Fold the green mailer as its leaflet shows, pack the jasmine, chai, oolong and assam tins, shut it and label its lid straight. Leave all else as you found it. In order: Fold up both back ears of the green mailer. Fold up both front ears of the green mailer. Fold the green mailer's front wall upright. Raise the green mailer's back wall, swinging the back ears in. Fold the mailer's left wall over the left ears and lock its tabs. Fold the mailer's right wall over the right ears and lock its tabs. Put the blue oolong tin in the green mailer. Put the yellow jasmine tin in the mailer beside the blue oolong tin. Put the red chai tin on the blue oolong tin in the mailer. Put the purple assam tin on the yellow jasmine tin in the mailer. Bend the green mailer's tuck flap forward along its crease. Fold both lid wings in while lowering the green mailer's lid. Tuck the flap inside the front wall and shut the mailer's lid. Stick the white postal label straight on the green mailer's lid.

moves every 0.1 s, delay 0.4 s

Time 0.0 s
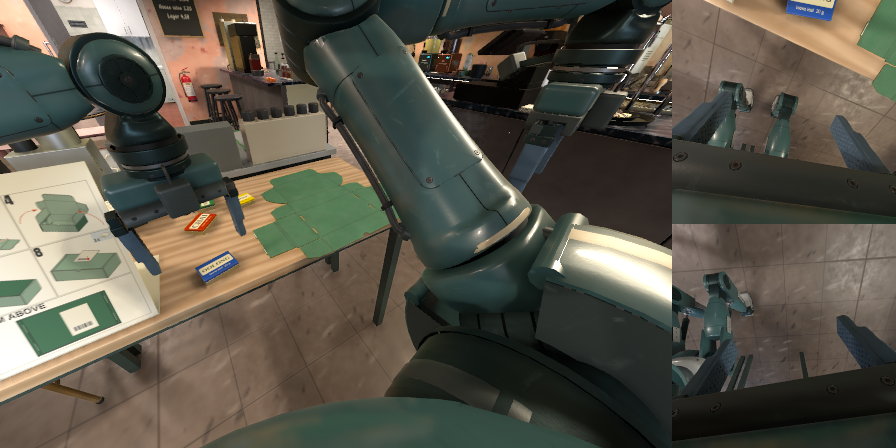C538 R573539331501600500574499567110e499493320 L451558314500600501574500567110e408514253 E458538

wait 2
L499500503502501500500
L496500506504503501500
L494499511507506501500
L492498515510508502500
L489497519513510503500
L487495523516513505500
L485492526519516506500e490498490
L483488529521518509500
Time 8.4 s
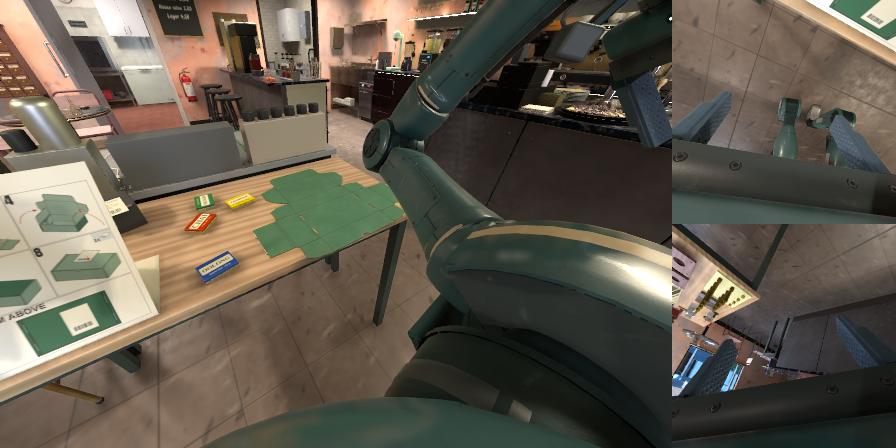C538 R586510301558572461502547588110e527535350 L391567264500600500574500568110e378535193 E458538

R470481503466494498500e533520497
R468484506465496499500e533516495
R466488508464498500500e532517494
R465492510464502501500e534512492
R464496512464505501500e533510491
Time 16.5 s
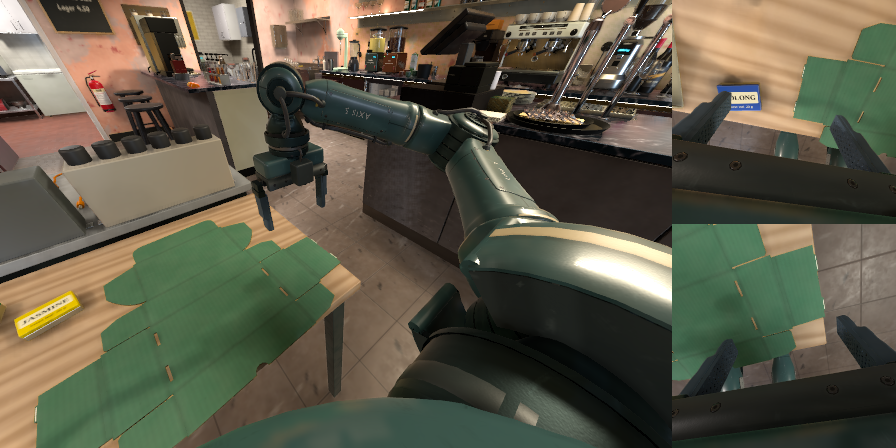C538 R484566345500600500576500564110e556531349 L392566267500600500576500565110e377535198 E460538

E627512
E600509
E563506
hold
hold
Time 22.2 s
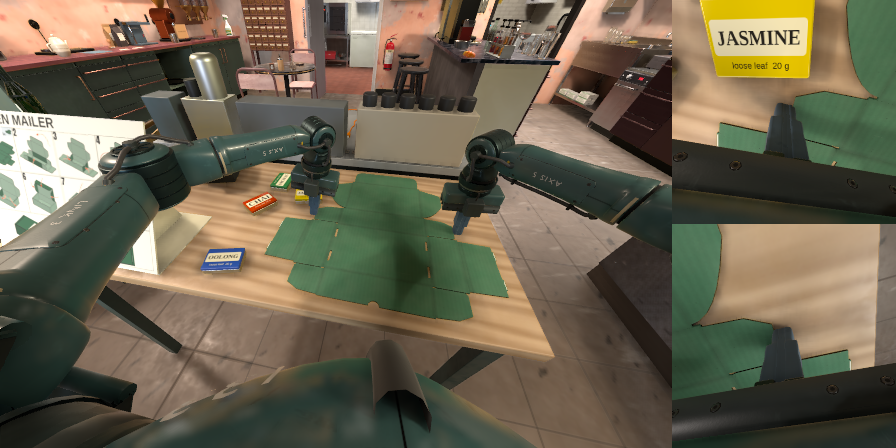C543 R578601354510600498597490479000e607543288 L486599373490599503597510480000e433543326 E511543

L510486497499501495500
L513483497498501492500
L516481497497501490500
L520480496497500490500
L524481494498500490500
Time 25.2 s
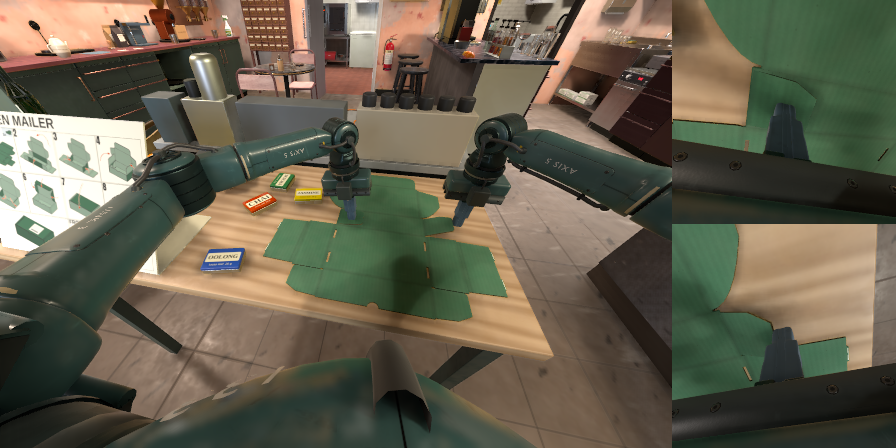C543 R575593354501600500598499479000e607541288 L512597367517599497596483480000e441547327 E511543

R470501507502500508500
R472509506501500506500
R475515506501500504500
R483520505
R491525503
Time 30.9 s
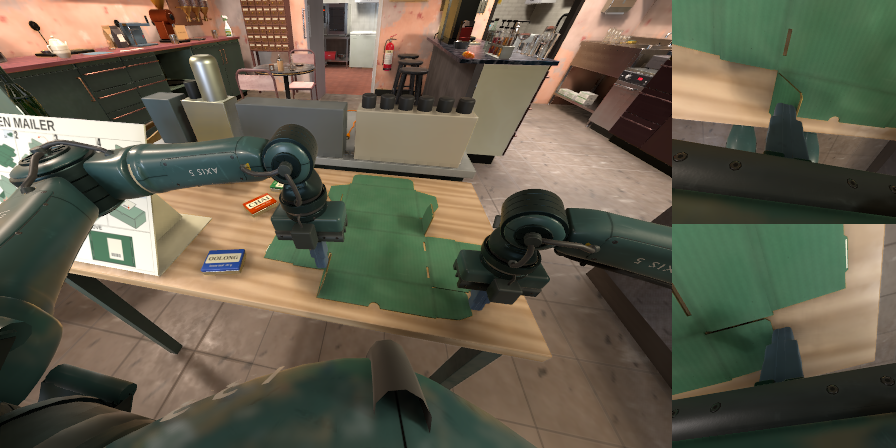C543 R568602305510600498598490482000e626544266 L496587319516599497597484482000e413542319 E511543

R494503502 L500516500
R492503502
R493502502
R496501501
R496498501
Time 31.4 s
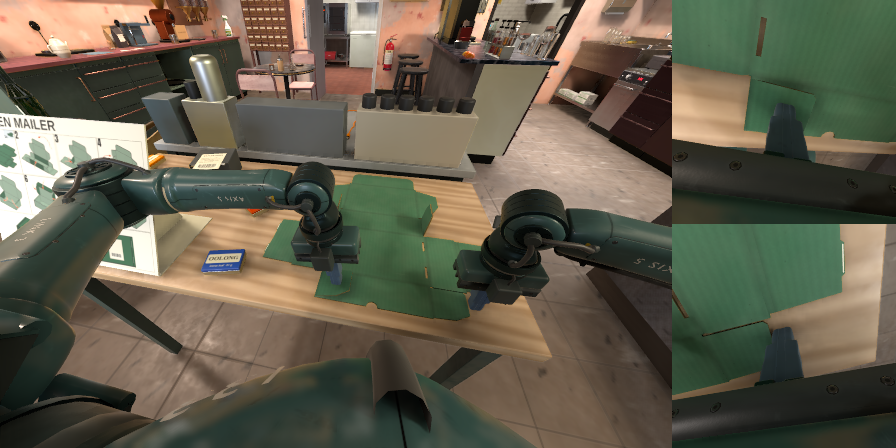C543 R568602305509600498598490481000e626544266 L502598318517598497597483482000e417549321 E511543

R496494501
R496490501
R495487502501500503500
R492483502501500507500
R489480503502499509500
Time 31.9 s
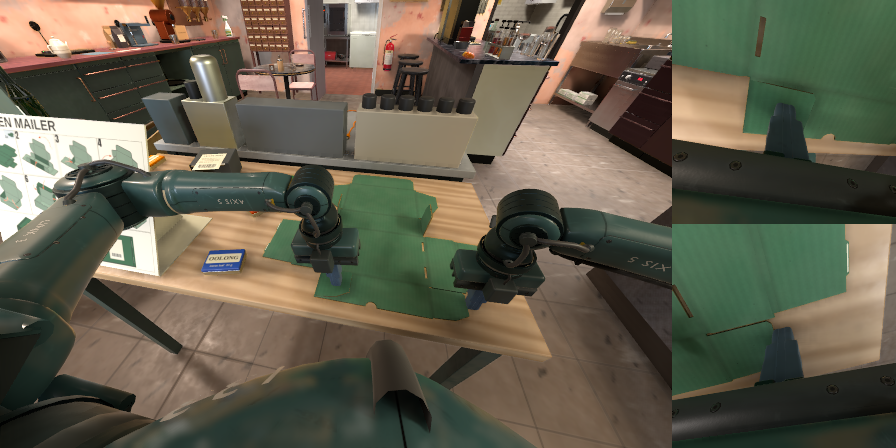C543 R567602306509600498598490481000e625544267 L502599318517598497597482482000e417549321 E511543

R485480503502499509500
R480481504502499509500
R475484505501500509500
R471488506501500509500
R470495507502500508500
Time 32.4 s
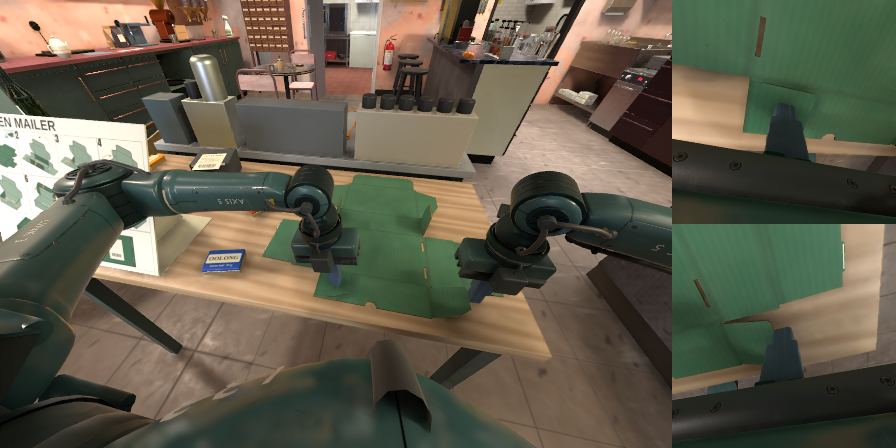C543 R565595306503600499598497481000e626542266 L501598318517598497597483482000e417549321 E511543

R471500506502500508500
R472508506501500506500
R475514505
R482520504500500502500
R491524503
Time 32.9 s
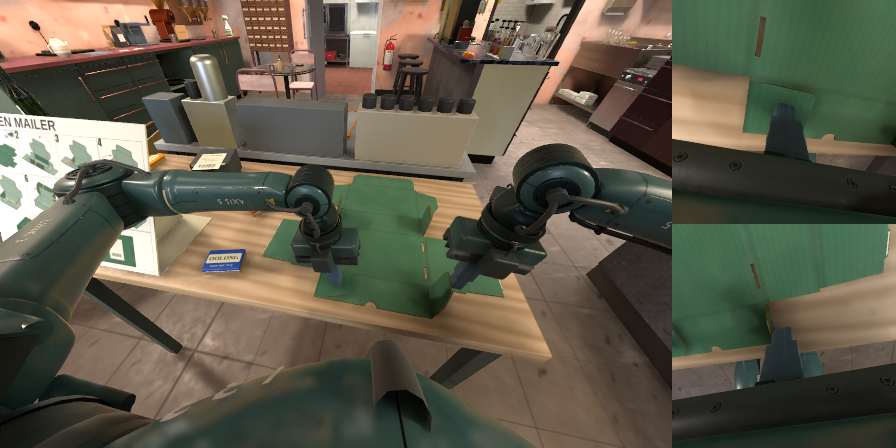C543 R553588308489599502598511481000e624541270 L502598318517598497597482482000e417549321 E511543

R496526502
R498525501
R500516501
hold
R501504500
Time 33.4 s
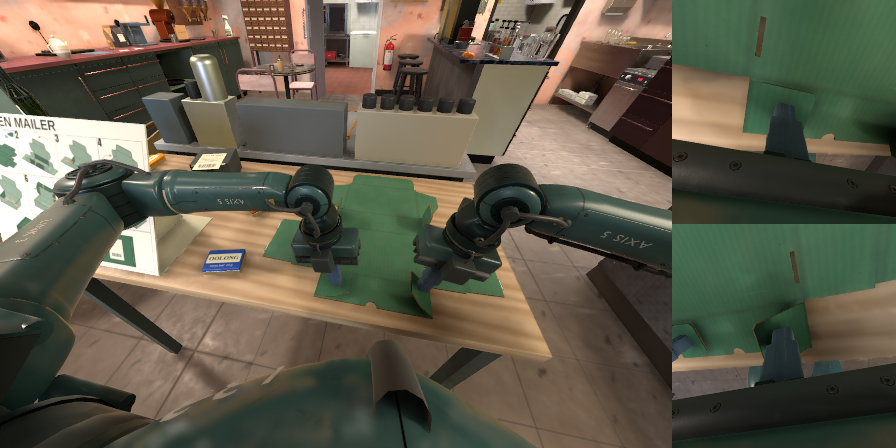C543 R542595310483598503597517481000e619546276 L502598318517598497597482482000e417549321 E511543

hold
R502501500500500499500 L499504500
R504487500499500497500 L494489502500501503500
R507469499499501495500 L488472504500501505500
R509454499499501493500 L486456504501501507500
R511454501498501491540 L487454503502499508540
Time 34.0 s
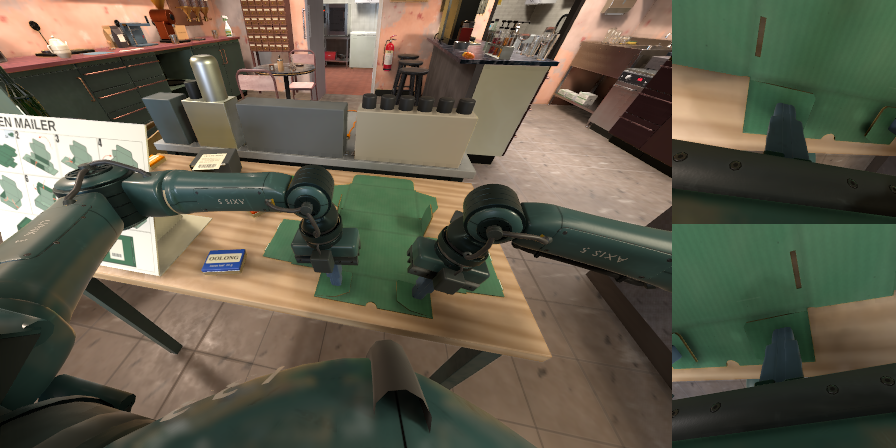C543 R541601311482598503597518481000e618549276 L502599318518598497597482482000e417549321 E511543

R509468516498507493540 L494466501502493507540
R506484532498514496540 L501482499501487505540
R503495544498518498540 L506494498500482503540
R502499548499519499540 L507499498500480501540
R502500548500520499540 L507500498501480501540
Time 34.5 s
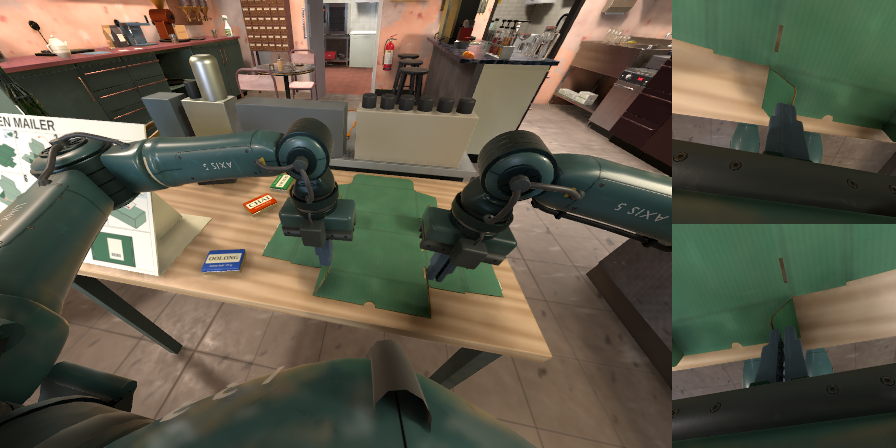C543 R545583311494600501598507479009e617540278 L496582319507600499598493482003e418540321 E511543

R502501548500520499540 L507500497501480501535
R502501550499520499540 L508501497501480501500
R502501550499520499540 L508502497500480501500
R501501547500520499540 L507502497500480501500e511494502
R499502543500520499534 L507502496501480501500
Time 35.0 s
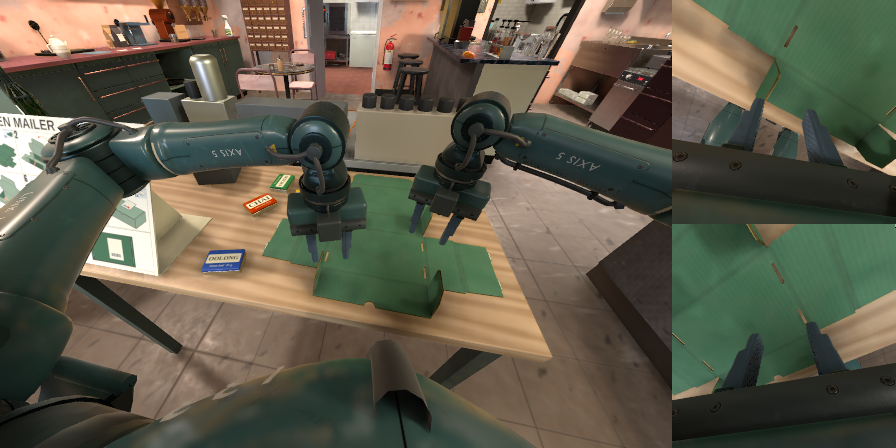C543 R547581334497600500586502448054e608537287 L499579318503600502599497515048e423536323 E511543

R494504533500520499500 L507504496501480500500
R488507522501520499500 L507505496501480499500
R483509513501520499500 L507507496501480499500
R480510507500520500500 L507508495501481499500
R479510505500520500500 L507509495501480499500
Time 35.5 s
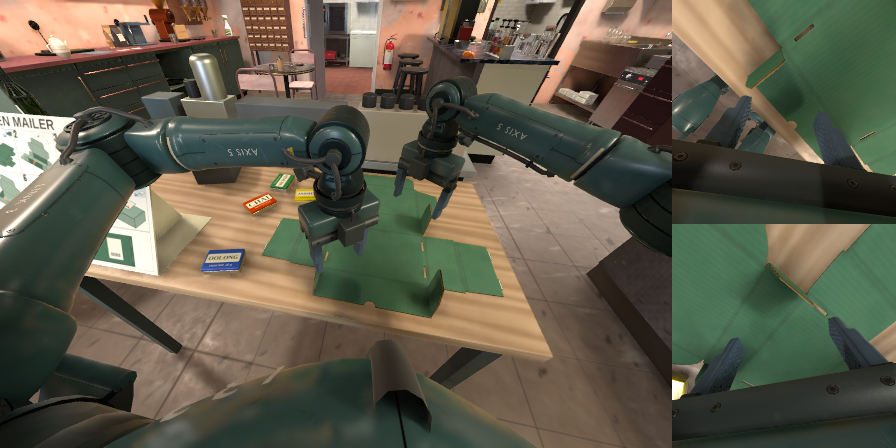C543 R547581357499600499562500421099e593535297 L503579316501600504587498549069e428533324 E511543

R479510504500520500500 L507509496501480499500
R480510504500520500500 L507510496501480498500
R481511504500520500500 L506511496501480498500
R482514504500520500500 L503513496501480499500
R483516503500520500500 L502515496500480499500
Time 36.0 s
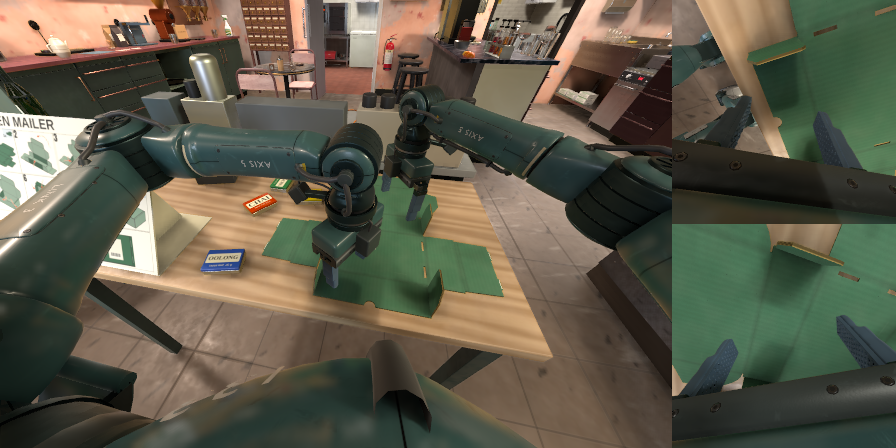C543 R538585363500600499530499405110e581536301 L506583314501600505564495577069e432534325 E511543

R486518503500520500500 L501518497500480499500
R489519503500518500500 L500519498500482499500
R493519502500511500500 L500519499500489499500
R497519500500504500500 L500518501
R499519500 L500517502
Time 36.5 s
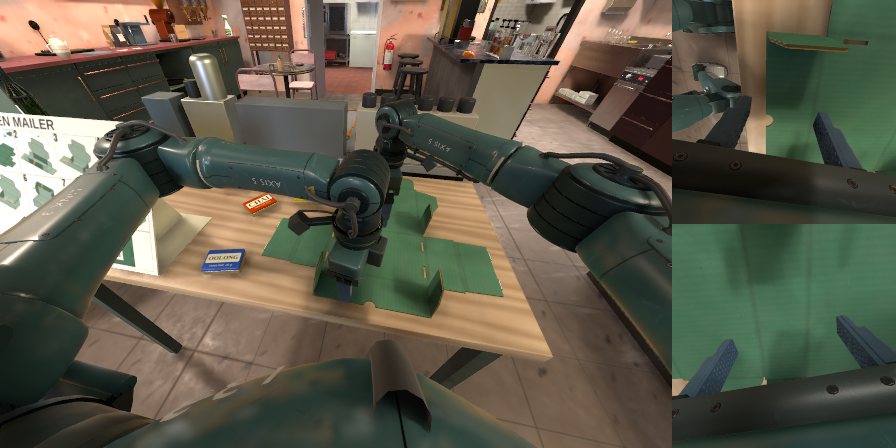C543 R528592364500600499494499400110e572539303 L509590312501600507533493594069e435537326 E511543

R500519500 L500514502
R500512500 L500508501500500500500
R500511500 L500504501
hold
hold
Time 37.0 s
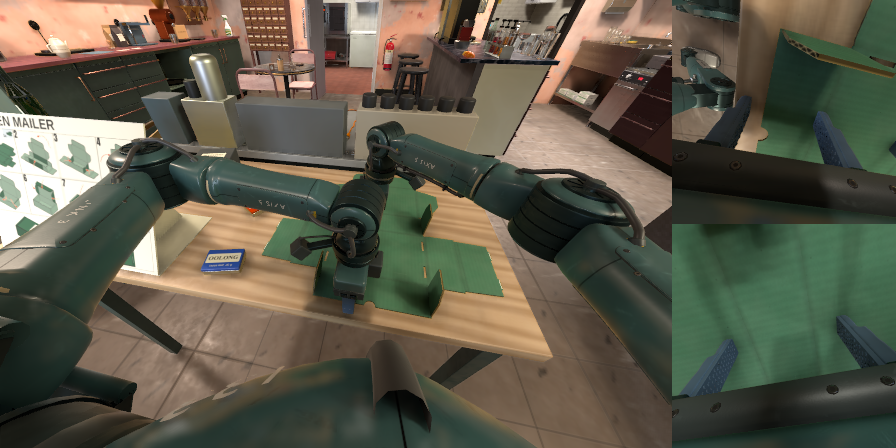C543 R526601365500600500480500402110e569544304 L509599312501600507520493598069e435543326 E511543

L500502507
L501500513
L502500518
L503500516
L502500512
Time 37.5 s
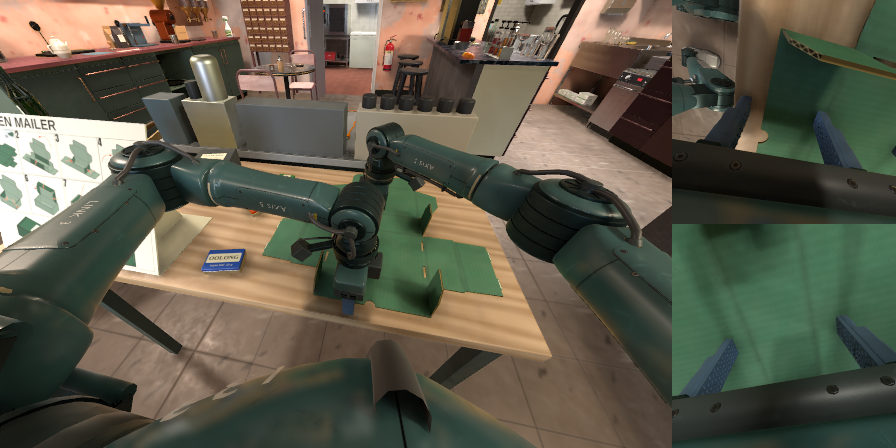C543 R526601366500600500480500402110e569544304 L509600313501600506520494598069e435543326 E511543

L502500512
L502497510
L502494507
L502490507
L502487508
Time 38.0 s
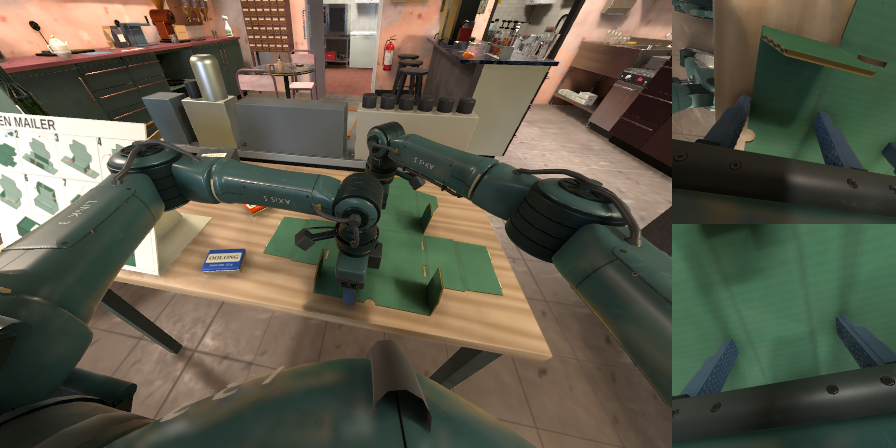C543 R526601366501600500480500402109e568544304 L509600318501600505520495598071e435543326 E511543

L502484509
L503481511
L503481514
L503483515
L503489512
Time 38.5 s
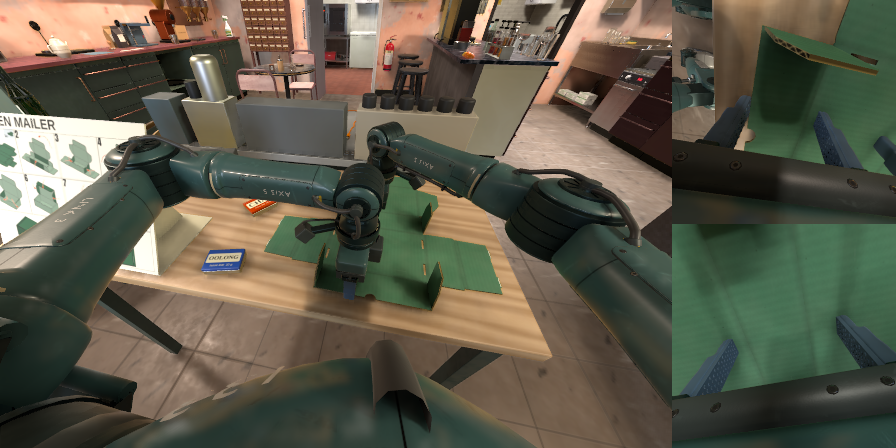C543 R526601366500600500480500402109e568544304 L510596319501600505520495598071e435542326 E511543

hold
hold
hold
L499501499502500499505
L497504493502501499500
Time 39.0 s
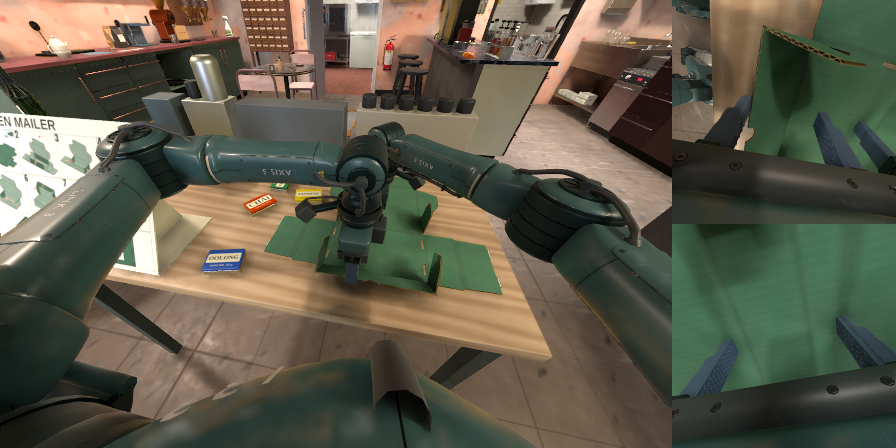C543 R526601366500600500480500402109e568544304 L510589322501600505520495598070e435538326 E511543

L496513488
L497521488
L498523494
L500520501
L502512509501500500500e502502500
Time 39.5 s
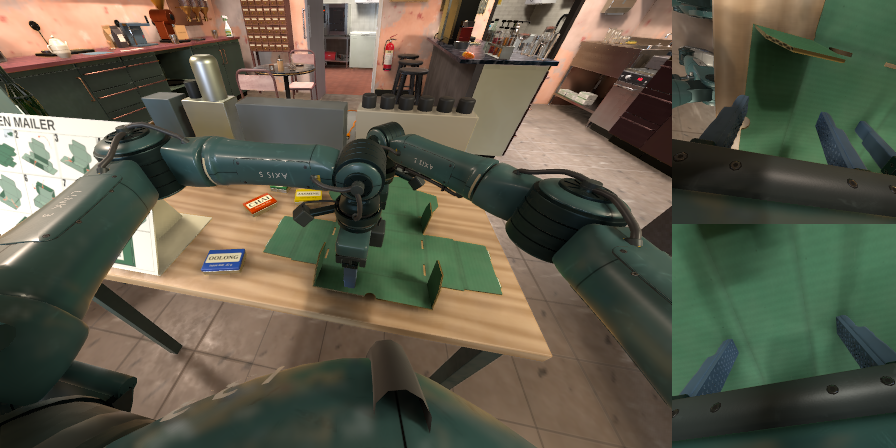C543 R526601366500600500480500402110e568544304 L509590320502600507521493597075e434538326 E511543

L504503515504500499495
L503493514508500498500
L502485513511499498500
L503481514513499497500
L504481516513500497500
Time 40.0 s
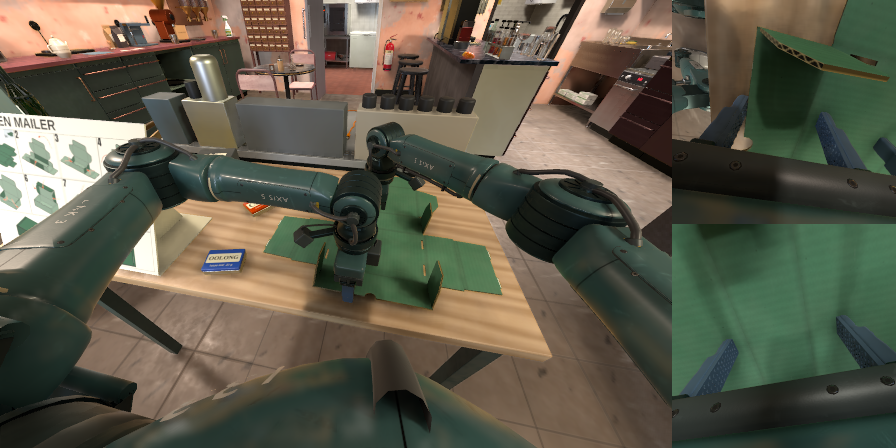C543 R526602366500600500480500402110e568545304 L509599319502600508521492597076e434543326 E511543

L504484519510499498493
L504488518506499499479
L503493516500499500500
L502497513495500500478
L502503511489499502500
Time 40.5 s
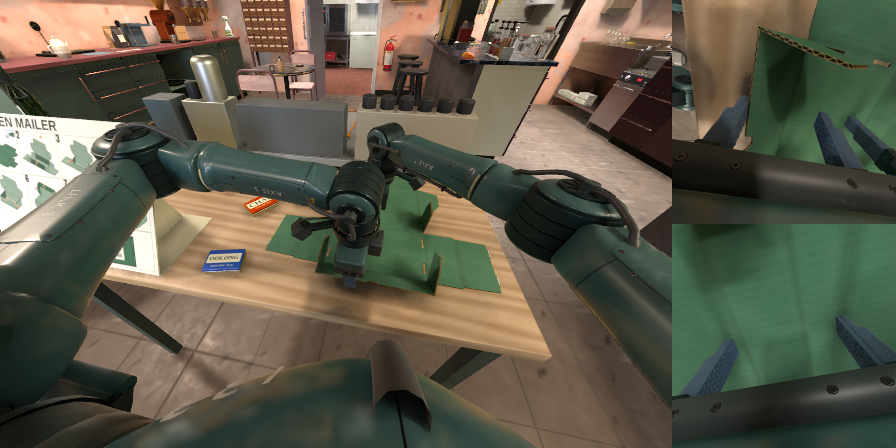C543 R526602366501600500480500402109e568545304 L510591324505597525522475594067e434538326 E511543

L501507507485499503479
L500506502486500503500
L499502498490500502483
L498501495492500502500
L498500495493500502500
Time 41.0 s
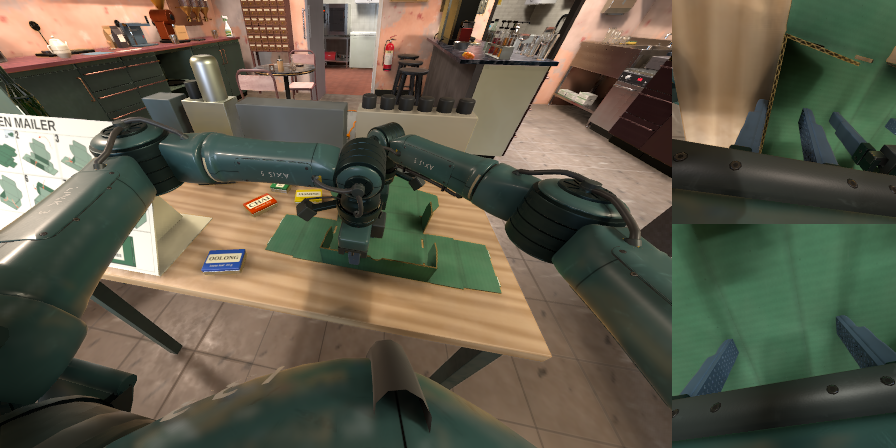C543 R526602366501600500480500402109e568545304 L512589329504599516521483596031e435536326 E511543

L499500497495500501500
hold
hold
L500499502500499500491
hold
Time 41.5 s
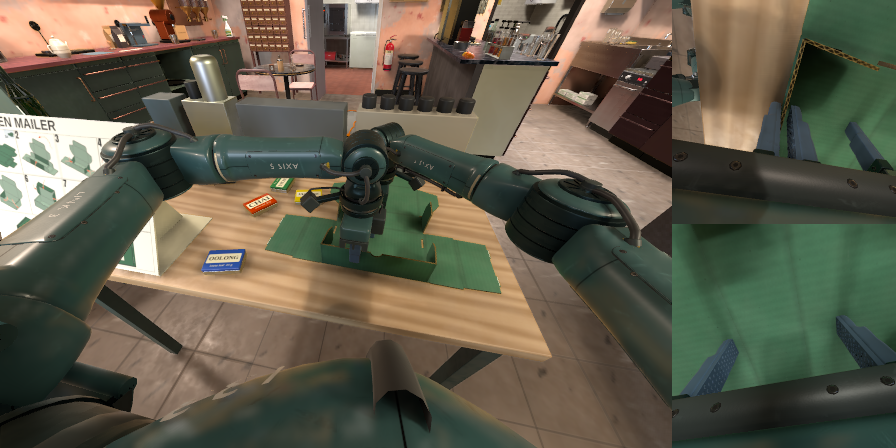C543 R526602366500600500480500402109e568544304 L511590327500600499522501598009e436539326 E511543

hold
hold
hold
hold
hold
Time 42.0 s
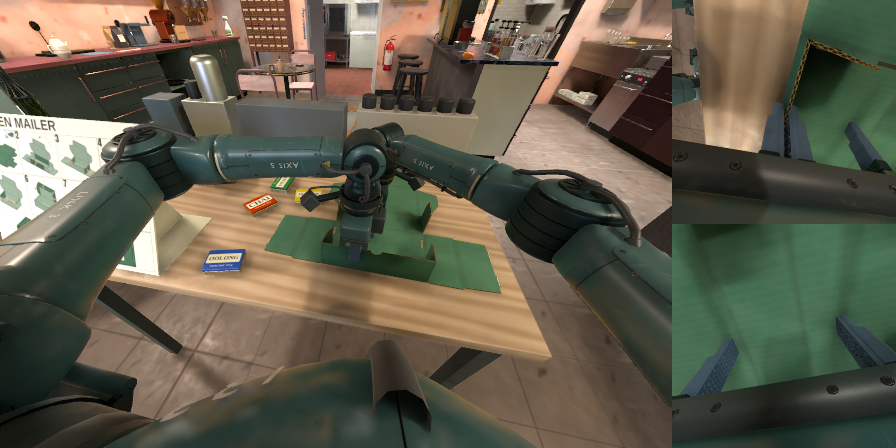C543 R526602366500600500481500402109e568545304 L511590327500600499521501598003e436539326 E511543

hold
L499500501
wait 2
R507496502500501500500 L500502501
R516484504500502500500
R530478501
R540483494 L500502499
R548488491
R549490490
R549491489
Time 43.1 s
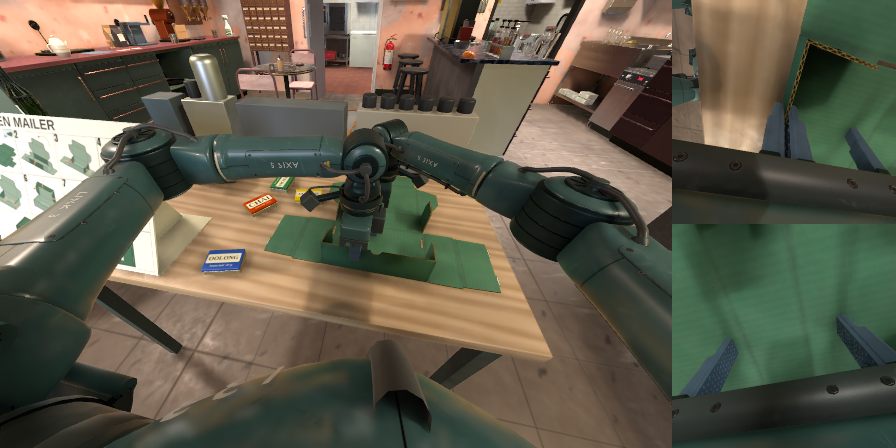C543 R529599366500600500479500402110e570543304 L511590327500600499521501598002e436539326 E511543

R545492490
R529495494500500500500
R511498498
hold
hold
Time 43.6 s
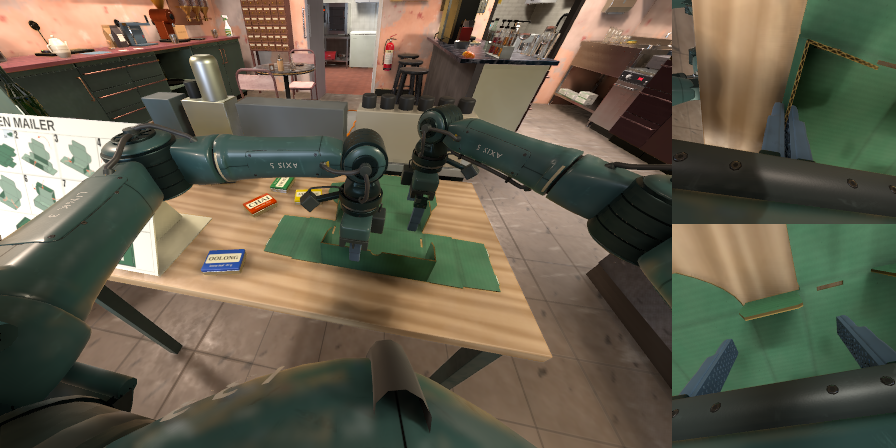C543 R552592362500600500479500402110e591540298 L511590327500600499521501598002e436539326 E511543

hold
R501508501500500500478
R501516501
R501518498500499500500
R499513494
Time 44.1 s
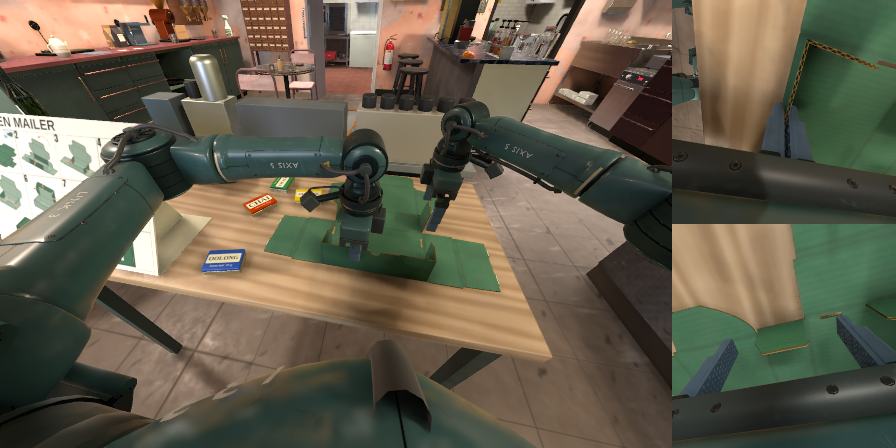C543 R559591360500600500479500402110e596540295 L511590327500600499521501598002e436539326 E511543

R498502490 L500502500
R497493486 L500502501499499501500
R497485484 L500502501499498501500
R496482481 L500502502500496500500
R495482478 L500502503501495500500
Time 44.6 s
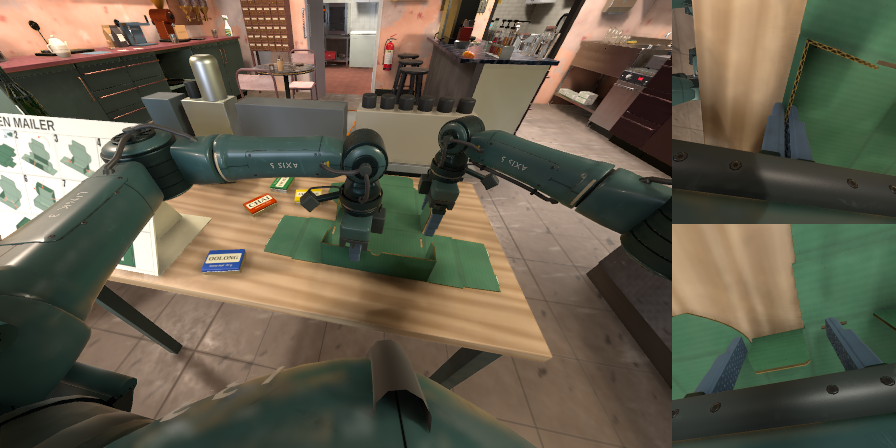C543 R559597359500600500480500402088e597542294 L511590327500600499521501598002e436539326 E511543

R494483475
R492488471
R491492470e512495491 L501502504501496500500
R492499472e510496492 L500502503e501498501
R493505477497499500500 L500502503501497500500
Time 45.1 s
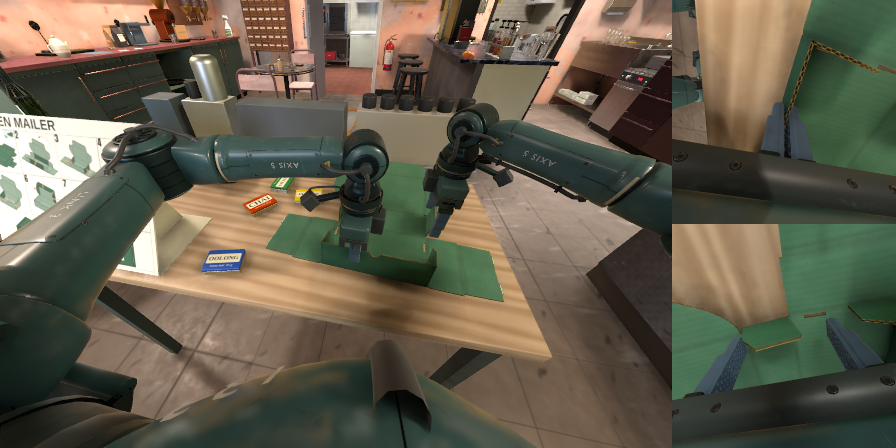C543 R558588351500600502479502402089e603539291 L511590326499600498522502597003e436539326 E511543

R494509482
R496512487 L500502503500498500500
R498516492496499501500
R500519496
R500519497 L500502502
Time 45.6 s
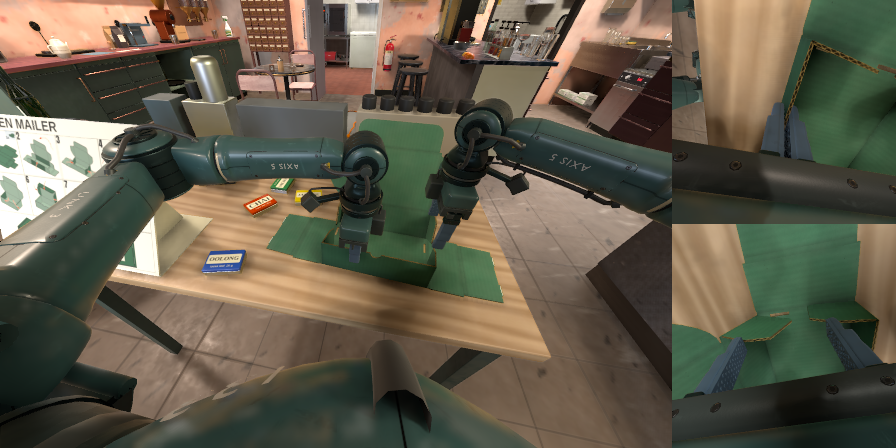C543 R554585339501600503480503402088e609537287 L511590327500600498523502597003e436539326 E511543

hold
R502517498
hold
R502516499495501500491
hold
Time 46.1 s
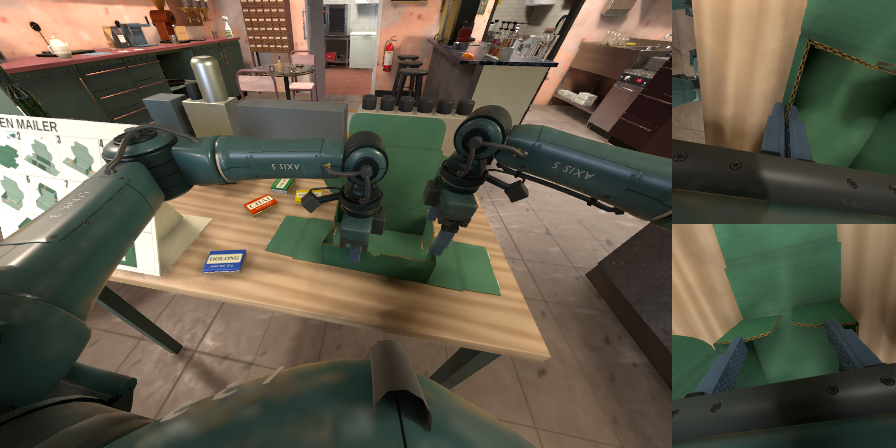C543 R553586337500600504481504402088e610538286 L511590327500600499521501598002e436539327 E511543

hold
R502513501497500500500
hold
hold
hold
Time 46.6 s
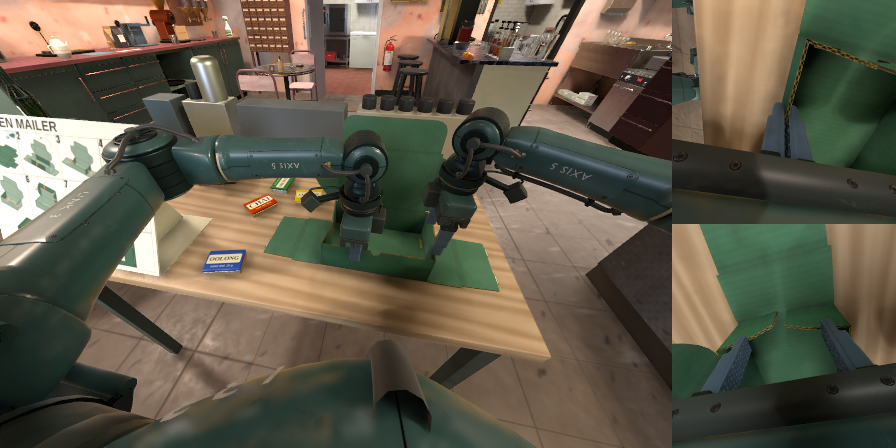C543 R553586336500600502481502402078e610538286 L511590327500600498520502598002e436539327 E511543

hold
L499502500500501500518
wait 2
R502513500
L501495501499502500500
L499484502500506500500
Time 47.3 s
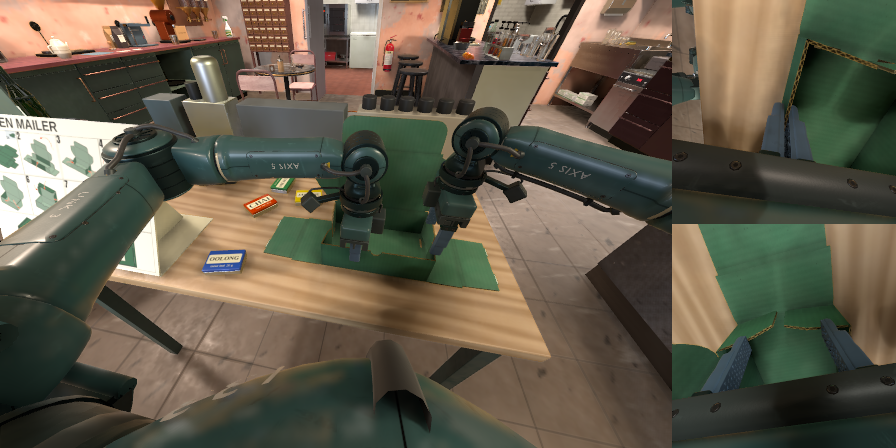C543 R553587336500600502481502402078e609538286 L511590327500600499520501598007e436539327 E511543

L496474504501511500480
L491469507501516500500
L484474510502519500500
L477487512502520500500
L472498513502520500500
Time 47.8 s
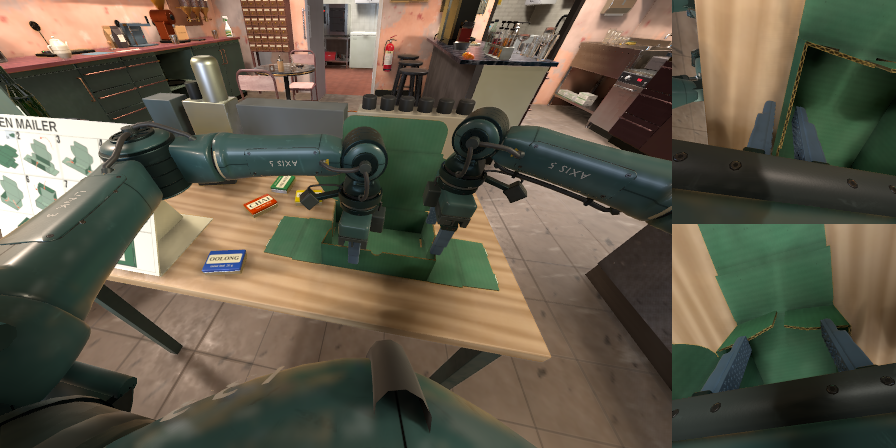C543 R553587336500600501481501402078e609538286 L510588327500600499524501597020e436538326 E511543

L471501513502520501500
L471501513502520501500
L472502514502520501500
L472503514502520500500
L473505515502520500500
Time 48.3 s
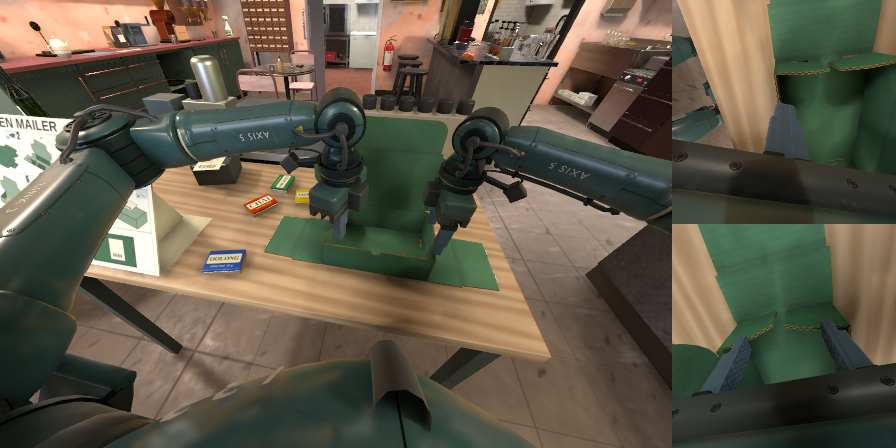C543 R553587336500600501481501402078e609538286 L501578332500600503554498584000e427533324 E511543

L474507516501520502500
L475510516501519504500
L476513517501519504500
L476515518501520504500
L477516519501520505500
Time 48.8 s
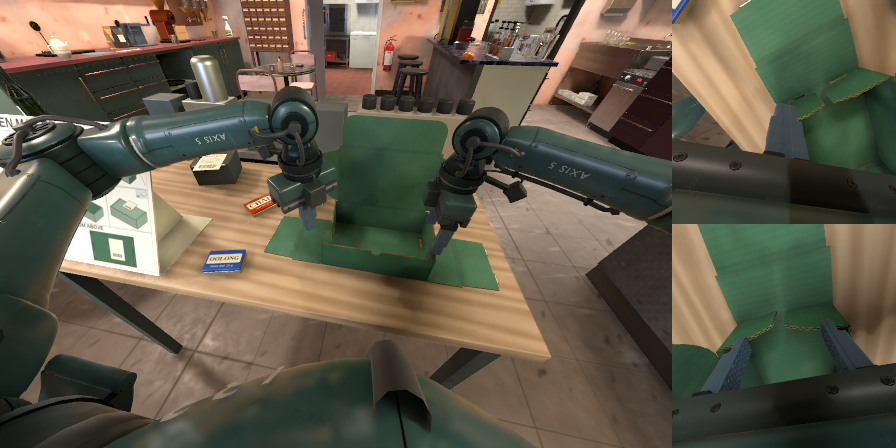C543 R553587336500600501481501402078e609538286 L486578338502600507580495560000e413535319 E511543

L477516519502519505500
L477516518502519504500
L477516519501520504500
L477516519501520505500
L478516519501519505500
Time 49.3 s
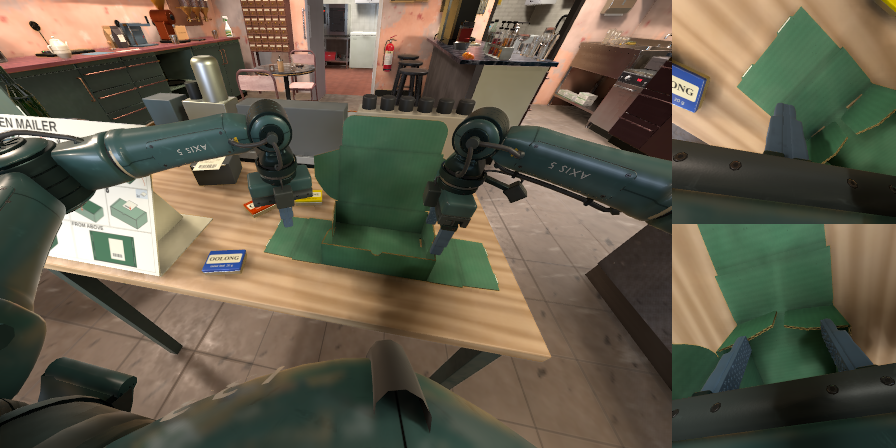C543 R553587336500600501481501402078e609538286 L473585347497600509596500528000e405538315 E511543

L481517516501517504500
L487518511501512503500
L494518507501507501500
L500519503
L501515501
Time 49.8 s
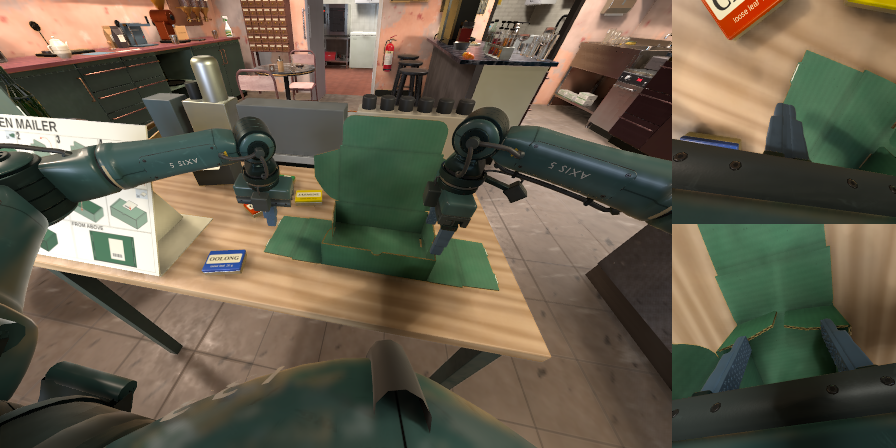C543 R553587336500600501481501402078e609538286 L461592356493599514600508494000e400540312 E511543

L501509500
hold
hold
L504504500
L508503499
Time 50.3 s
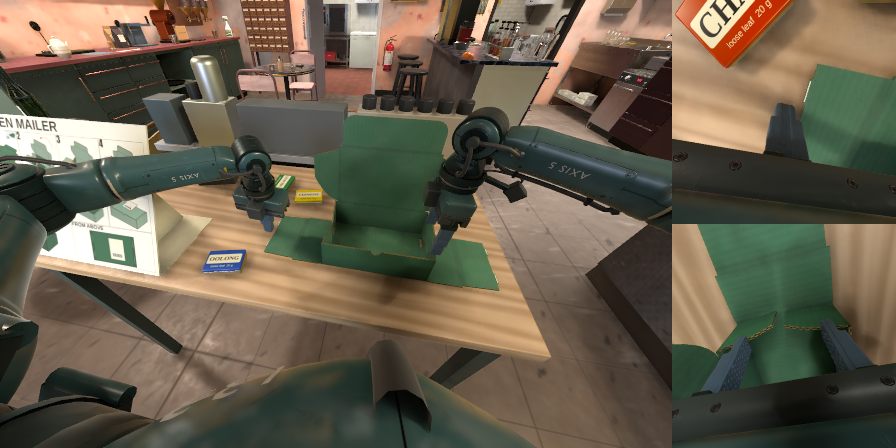C543 R553587336500600501481501402078e609538286 L458600359493598516598510482000e399543311 E511543

L513502498
L515502498
hold
L507501499
L506498499
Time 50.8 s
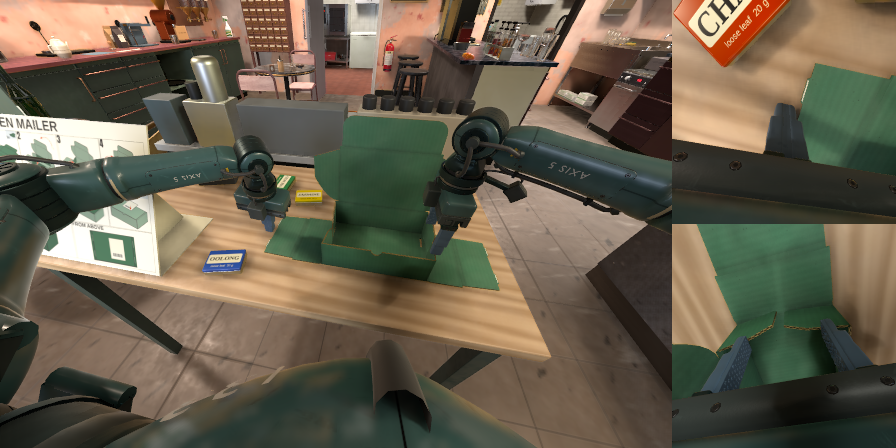C543 R553587336500600501481501402078e609538286 L459600359492598516598511482000e399543311 E511543

L506494499
L507488499
L509484499
L512481499
L515479498e507489506
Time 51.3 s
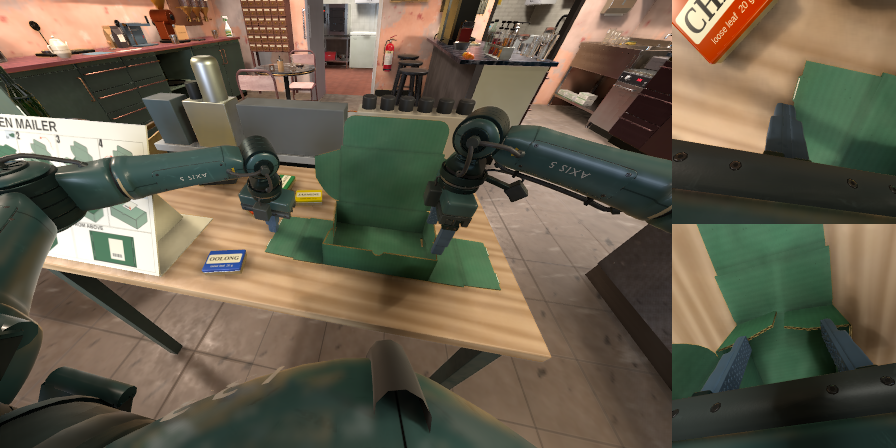C543 R554586336501600501481501402078e609538286 L461600358492598516598511482000e401543312 E511543

L517480497e509489506
L518483497e511492507
L514490498e508496505
Le503499502
hold
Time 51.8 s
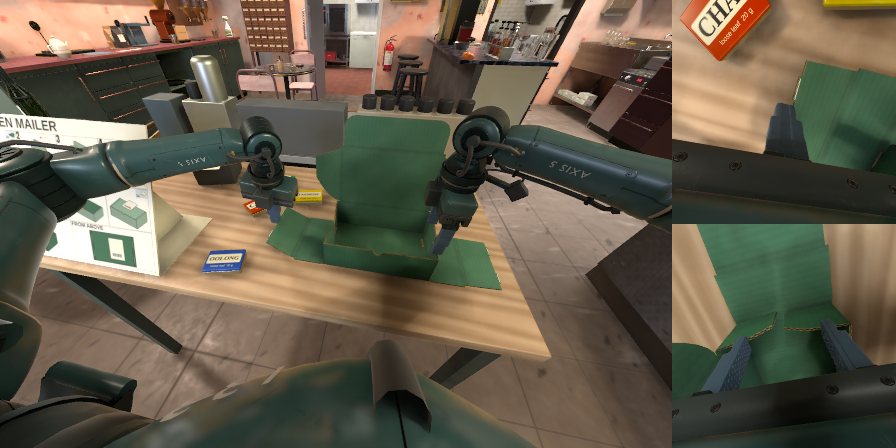C543 R554586336501600501481501402078e609538286 L464590358492598516598511482000e403540314 E511543

hold
L492505502
L481510505
L479519505
L484525504
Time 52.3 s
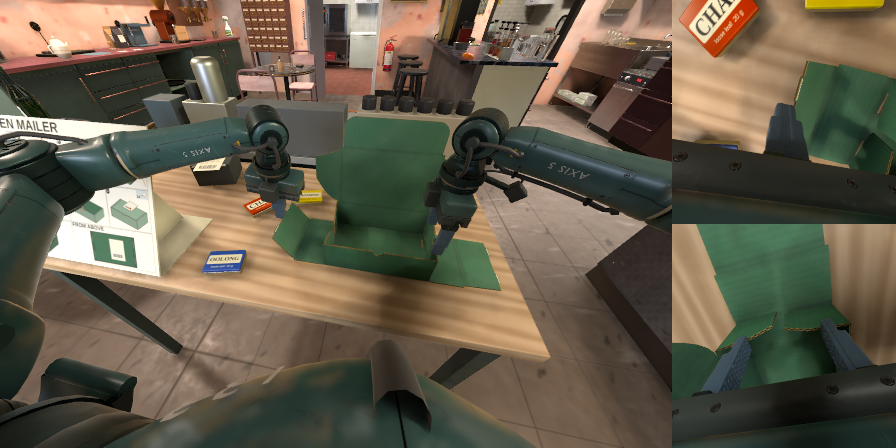C543 R554587336501600501481501402078e609538286 L468587357492598516598511482000e405538315 E511543

L492527502
L500524501
L508515499500500499500
L512505498499500496500
L511496499498501492500
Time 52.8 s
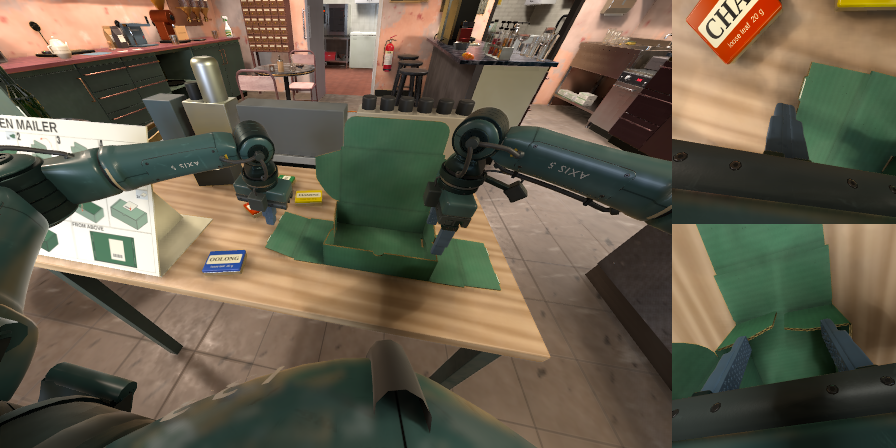C543 R554587336501600501481501402078e609538286 L460595358493599516598510482000e400541312 E511543

L512490499498502489500
L513487498497502487500
L515486498497502486500
L517487497497502486500
L519488497497502487500
